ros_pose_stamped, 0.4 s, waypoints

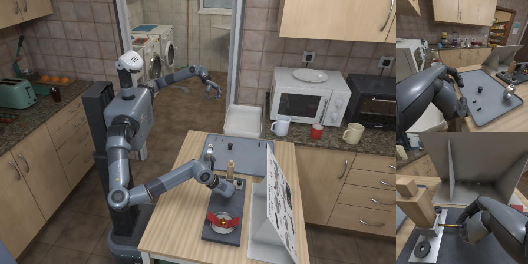R 583 -277 55, 8 51 -86, 92 -36 -12, 1, tips 16 33 123, 24 56 125, 6 45 63, -14 43 56. L 464 324 222, -1 -66 -75, -98 17 -13, 12, tips 17 -26 108, 26 -66 109, 6 -44 74, -13 -40 66. Base. Camera 551 -1178 1005, -10 82 -56, 99 12 0
right_pose: {position: {x: 0.5835, y: -0.2769, z: 0.0550}, orientation: {x: -0.806, y: -0.529, z: -0.181, w: 0.196}}
right_gripper: {position: 0.0010}
right_thumb: {thumb_x: 0.0159, thumb_y: 0.0331, thumb_z: 0.1229}
right_index: {index_x: 0.0243, index_y: 0.0563, index_z: 0.1249}
right_middle: {middle_x: 0.0056, middle_y: 0.0449, middle_z: 0.0627}
right_ring: {ring_x: -0.0135, ring_y: 0.0425, ring_z: 0.0564}
left_pose: {position: {x: 0.4636, y: 0.3240, z: 0.2220}, orientation: {x: 0.586, y: -0.731, z: 0.270, w: 0.224}}
left_gripper: {position: 0.0125}
left_thumb: {thumb_x: 0.0174, thumb_y: -0.0261, thumb_z: 0.1081}
left_index: {index_x: 0.0257, index_y: -0.0661, index_z: 0.1089}
left_middle: {middle_x: 0.0056, middle_y: -0.0441, middle_z: 0.0744}
left_ring: {ring_x: -0.0131, ring_y: -0.0404, ring_z: 0.0663}
base: {forward: 0.0000, left: 0.0000, turn_left: 0.000}

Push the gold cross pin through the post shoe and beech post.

right_pose: {position: {x: 0.5841, y: -0.2674, z: 0.0546}, orientation: {x: -0.806, y: -0.529, z: -0.181, w: 0.196}}
right_gripper: {position: 0.0002}
right_thumb: {thumb_x: 0.0187, thumb_y: 0.0414, thumb_z: 0.1208}
right_index: {index_x: 0.0233, index_y: 0.0481, index_z: 0.1219}
right_ring: {ring_x: -0.0134, ring_y: 0.0424, ring_z: 0.0566}
left_gripper: {position: 0.0123}
left_thumb: {thumb_x: 0.0174, thumb_y: -0.0262, thumb_z: 0.1081}
left_index: {index_x: 0.0253, index_y: -0.0662, index_z: 0.1088}
left_middle: {middle_x: 0.0056, middle_y: -0.0441, middle_z: 0.0746}
left_ring: {ring_x: -0.0133, ring_y: -0.0400, ring_z: 0.0658}
